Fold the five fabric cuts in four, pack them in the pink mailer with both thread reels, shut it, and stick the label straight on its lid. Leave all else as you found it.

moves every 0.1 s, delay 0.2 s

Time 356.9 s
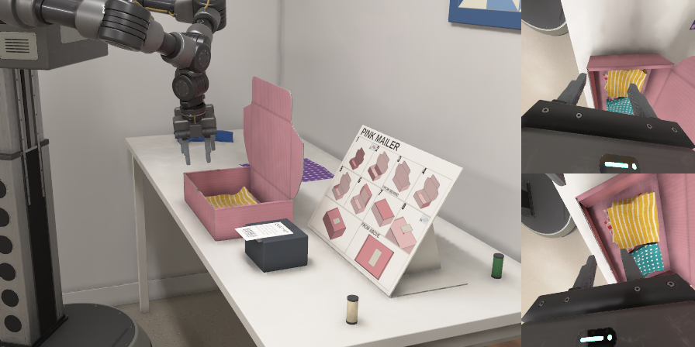C517 R456620679505599513599493512044e426525622 L457619710507599490600493501096e464523769

R472501512500510503500e501503503 L491500523501517503500
R472501512500510503500 L491501523501518503500
R471501513500509503500 L492501524501518502500
R472501512500509502500 L492501523501517502500
R475501511500509502500 L493500520501516502500
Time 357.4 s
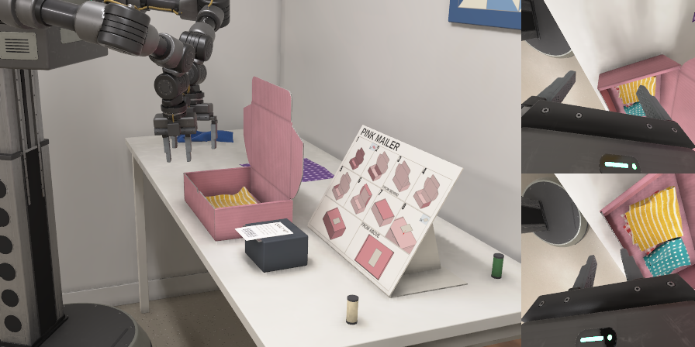C517 R442620685503599512600497494044e426527623 L453620721500600491595497470110e466522780

R478501509500508502500 L494500518502514502500
R484501507500505502500 L495501513501510501500
R490500505500503501500 L497501509501506501500
R495500502
L499500501500501500500
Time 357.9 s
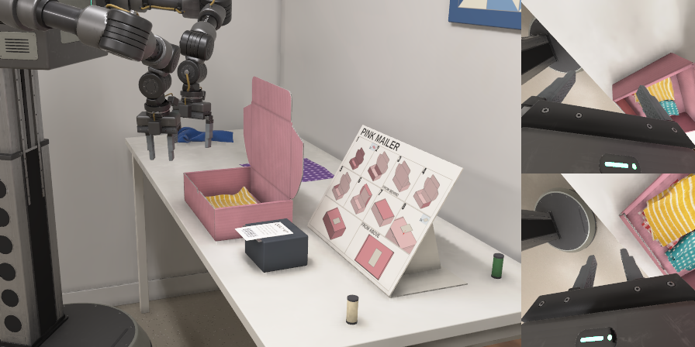C517 R433620689502599512598500483044e427530625 L450620729496600493587500451110e467521785

hold
hold
hold
B500500503
B500500513
